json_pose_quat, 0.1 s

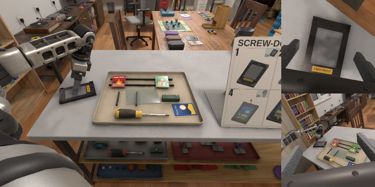R 375 -107 440, 24 96 -15, 97 -25 -5, 110. L 332 545 59, -37 24 -90, 55 84 0, 110. Base. Head 34 43. Camera 108 47 431, 60 41 -68, 57 -82 0
{"right": {"position": [0.375, -0.107, 0.440], "rotation": [0.417, -0.608, -0.450, -0.503], "gripper": 0.110}, "left": {"position": [0.332, 0.545, 0.059], "rotation": [0.218, -0.279, -0.933, -0.065], "gripper": 0.110}, "base": [0.000, 0.000, 0.000], "head": [0.602, 0.750]}

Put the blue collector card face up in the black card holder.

{"left": {"position": [0.332, 0.545, 0.066], "rotation": [0.220, -0.279, -0.933, -0.063]}, "head": [0.603, 0.749]}
